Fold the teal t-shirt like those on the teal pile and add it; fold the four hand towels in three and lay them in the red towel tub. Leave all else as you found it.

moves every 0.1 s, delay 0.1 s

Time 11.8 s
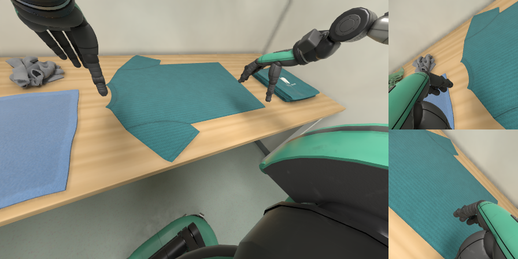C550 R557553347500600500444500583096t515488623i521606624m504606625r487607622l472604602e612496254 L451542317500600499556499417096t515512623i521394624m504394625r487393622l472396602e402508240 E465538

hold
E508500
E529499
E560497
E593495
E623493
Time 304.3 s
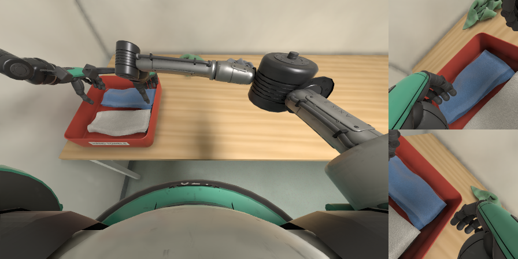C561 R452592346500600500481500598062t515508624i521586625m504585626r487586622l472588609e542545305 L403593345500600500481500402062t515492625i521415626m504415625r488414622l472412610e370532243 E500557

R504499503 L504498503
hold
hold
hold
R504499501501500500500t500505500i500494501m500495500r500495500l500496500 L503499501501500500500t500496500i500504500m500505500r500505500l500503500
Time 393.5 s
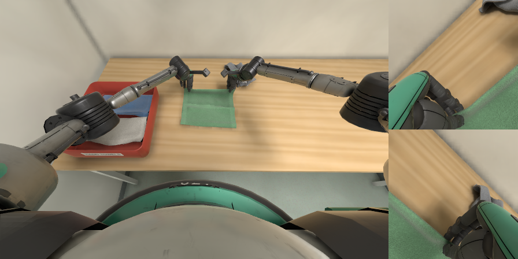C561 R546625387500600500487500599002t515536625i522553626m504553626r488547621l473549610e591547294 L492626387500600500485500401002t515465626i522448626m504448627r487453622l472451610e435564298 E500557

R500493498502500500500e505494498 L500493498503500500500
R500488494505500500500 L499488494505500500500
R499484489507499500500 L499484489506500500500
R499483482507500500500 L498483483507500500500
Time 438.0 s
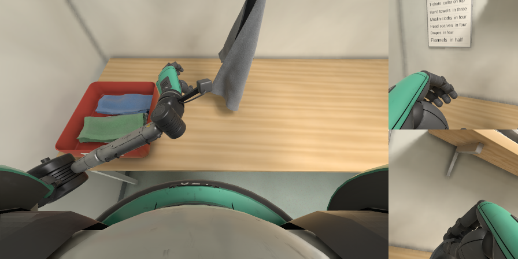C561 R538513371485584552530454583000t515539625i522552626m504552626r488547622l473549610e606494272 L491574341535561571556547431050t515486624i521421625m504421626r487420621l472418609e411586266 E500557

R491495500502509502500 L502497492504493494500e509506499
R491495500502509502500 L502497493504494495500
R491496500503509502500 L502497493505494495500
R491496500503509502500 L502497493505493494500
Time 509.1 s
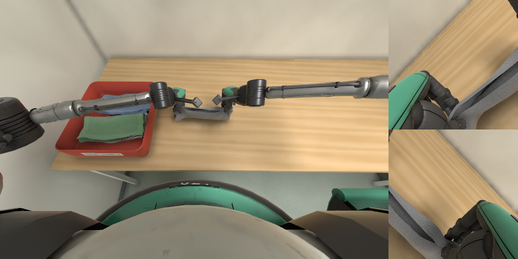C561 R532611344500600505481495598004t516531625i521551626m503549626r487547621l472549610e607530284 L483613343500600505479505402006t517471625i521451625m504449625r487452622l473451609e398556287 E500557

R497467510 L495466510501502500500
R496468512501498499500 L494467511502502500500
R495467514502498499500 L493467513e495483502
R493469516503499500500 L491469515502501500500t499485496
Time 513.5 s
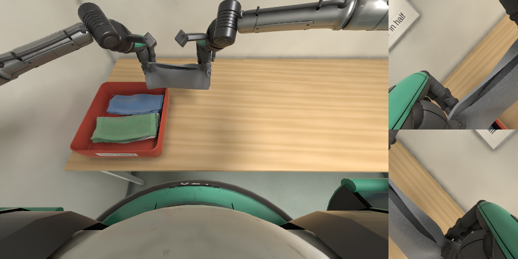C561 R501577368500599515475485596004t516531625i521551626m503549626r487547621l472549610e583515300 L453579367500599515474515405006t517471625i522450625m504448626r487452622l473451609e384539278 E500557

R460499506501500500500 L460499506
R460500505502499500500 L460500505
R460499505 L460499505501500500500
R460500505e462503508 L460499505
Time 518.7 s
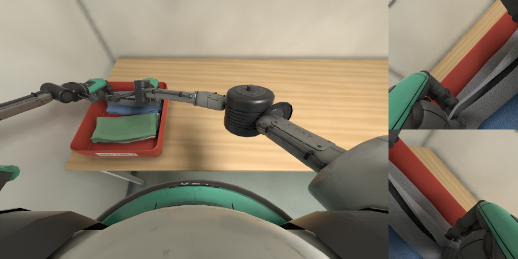C561 R445618366500597525474476594004t516532625i521551626m503549626r487547621l472549610e528558297 L396620365500597525474524407006t517470625i522450626m504448626r487452622l473451609e374543256 E500557

R500510486e505513495 L500509486
R501507490501500500500 L500507489501500500500
R501504494 L500504494
R500502497 L500502497
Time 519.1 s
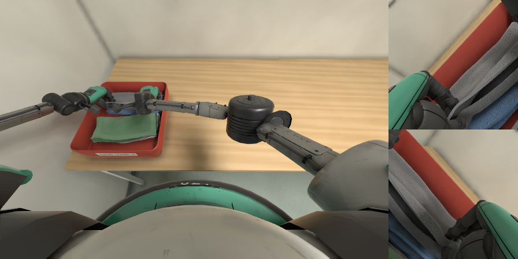C561 R445623360500596527475473593004t516532625i521551626m503549626r487547621l472549610e530563295 L396624358500596527474527407006t517470625i522450626m504448626r487452622l473451609e373543252 E500557

hold
hold
hold
Rt500512496i499493497m501498498r500503501l499503500 Lt499489497i499505498m500501499r500498500l499497501
R501499500t499499499i500508501m500511500r499512502l496513502 L500499500t498501499i500491501m500489500r500490501l496485502
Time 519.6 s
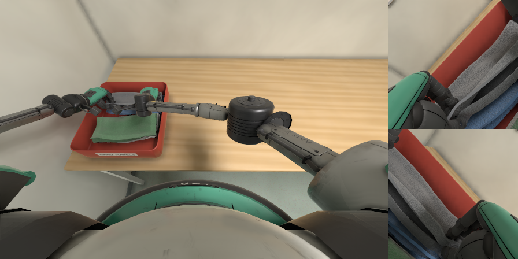C561 R444623359500596527474474593004t516532625i521551626m503549626r487547621l472549610e530563295 L396625358500596527474527407006t517470625i522450626m504448626r487452622l473451609e372543252 E500557

R501498500t499485500i500523501m500530502r499528502l499529501 L500498499t498514500i500475501m500480501r499472501l498471501
R500497500t499479500i499525500m500529500r500528501l501530499 L500497499t498519500i499473500m500476500r500471501l500471499
R500497499t499481500i499519499r501519499l503521498 L500497499t499517500i499481499m500484499r501481499l502482499
R500497499t500490499i500512498m501508497r501508498l502510498 L500497500499500500500t500508500i500488499m500488499r501492498l502490498
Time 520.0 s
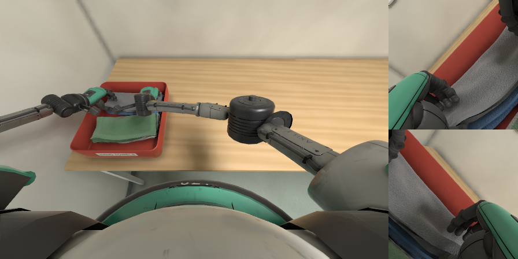C561 R445622359500596527474474593048t515514625i521576627m504579626r487577623l471581610e530563295 L396624358500596528474527407047t515486625i521423626m504424626r487423623l471420610e372542251 E500557

R500497500499500500500t500497500m500503499r501506498l501504499 Li500495499r501495498
R500497500 L501497500l501497499
R500497499m500501500 L501497499r500497500
Rr500501500 L500497499
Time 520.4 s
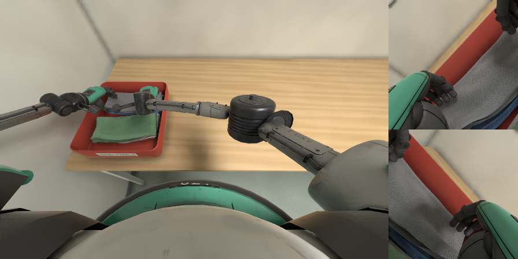C561 R445621359500596526474475593056t515511625i521582625m504582625r488582621l472585609e531563295 L396623357500596527474526407056t515489625i521418625m504418625r488418621l472415609e372541251 E500557

R500497499499500500500 L500497499499500500500
hold
R500497499499500500500 L501498499498500500500
R500498499498500500500 L501497499
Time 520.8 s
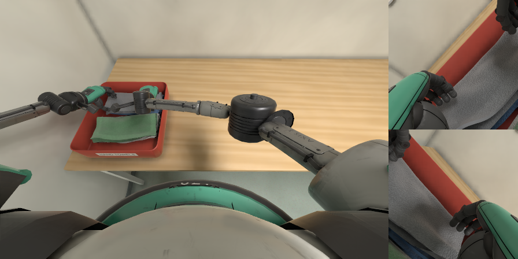C561 R445620358500597525474475593056t515511625i521582625m504582625r488583621l472585609e531562295 L396622357500597525474525407056t515489625i521418625m504418625r488417622l472415609e372541251 E500557

R500497499 L500496499499500500500
R500497500499500500500 L500498499499500500500
R500498499499500500500 L500498499498500500500
hold
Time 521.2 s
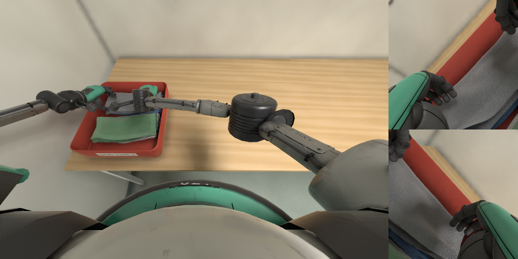C561 R445619358500597523474477594056t515511625i521582625m504582625r488583621l472585609e531562296 L396621357500597523474523406056t515489625i521418625m504418625r488417622l472415609e372540251 E500557

R501499500499500500500
R501499500
hold
hold
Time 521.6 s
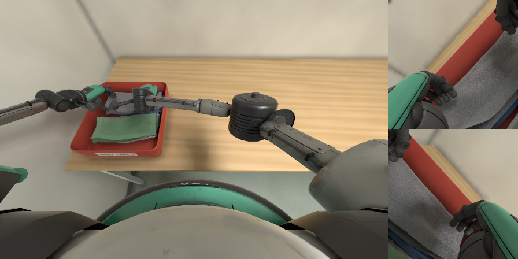C561 R445619358500597522474478594056t515511625i521582625m504582625r488583621l472585609e531562296 L396621357500597523474522406056t515489625i521418625m504418625r488417622l472415609e372540251 E500557

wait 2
R500497500 L500496500
R500492500 L500492500
R500485501 L500485501499500500500
R500479502499500500500 L501479501
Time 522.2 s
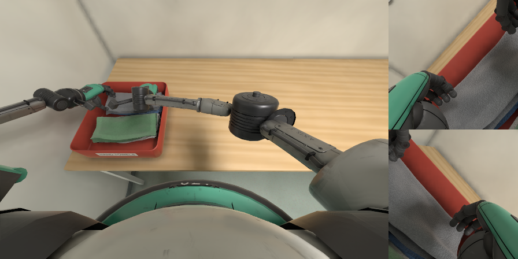C561 R445616358500597522474478594056t515511625i521582625m504582625r488583621l472585609e532561296 L396618357500598522474521406056t515489625i521418625m504418625r488417622l472415609e371539250 E500557

R501473503 L502473503
R502470504 L502470504
R503470508501500500500e505486508 L503469507501500500500
R504471511e505484508 L505470510
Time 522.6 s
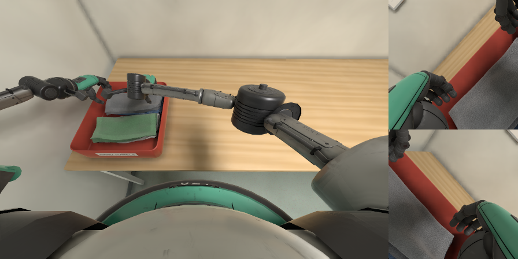C561 R445606359500598522474479594056t515511625i521582625m504582625r488583621l472585609e533558298 L397608358500598522474521406056t515489625i521418625m504418625r488417622l472415609e371536249 E500557

R506472513501500500500e507479509 L507472512502501500500
R508473513502500500500e508479509 L509473513
R514475512e513484508 L513476512502500500500
R519479510501500500500e519490507 L519479510
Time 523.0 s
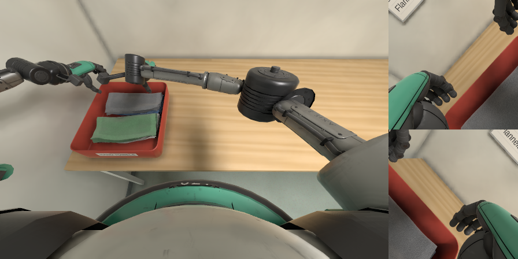C560 R449594365500597524474477594056t515511625i521582625m504582625r488583621l472585609e537549303 L401596364500597524474523406056t515489625i521418625m504418625r488417622l472415609e371535251 E500557

R524483509501500500500 L524482509502500500500
R527487507502500500500 L528486507
R529488506 L529489506501500500500e503501511
R529490505 L529489505
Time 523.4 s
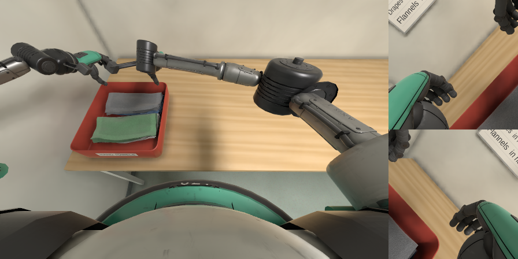C561 R460587368500596527474474593056t515511625i521582625m504582625r488583621l472585609e548547305 L411589367500597526474525407056t515489625i521418625m504418625r488417622l472415609e372536255 E500557

R530491505 L529490505501500500500
R529492505501500500500 L530492504
R527493504 L527493504501500500500
R523495503 L523494503
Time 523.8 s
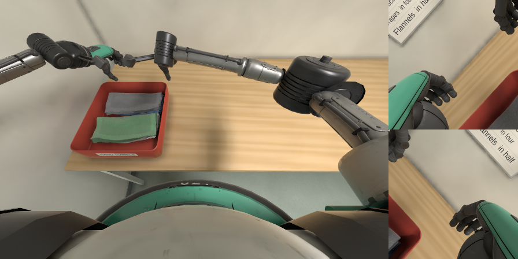C561 R472584371500596528474473593056t515511625i521582625m504582625r488583621l472585609e560547305 L423586369500596527474526407056t515489625i521418625m504418625r488417622l472415609e374538260 E500557

R517496502 L517496502
R510497502 L510497501
R504498501 L505499500
hold
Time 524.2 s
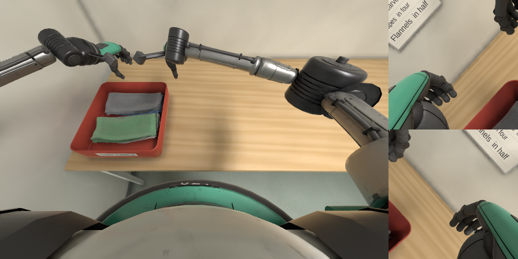C561 R477583371500596528474473593056t515511625i521582625m504582625r488583621l472585609e564547304 L428584370500596527474526407056t515489625i521418625m504418625r488417622l472415609e375539263 E500557

L500500500
hold
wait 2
R504500499t500494500i500506500m500506500r500506500l500506500 L503499499t500505500i500494500m500495500r500495500l500495500
R508499497t500488500i500511500m500511500r500512500l500510498 L506499497t500511500i500489500m500489500r500489500l501493499
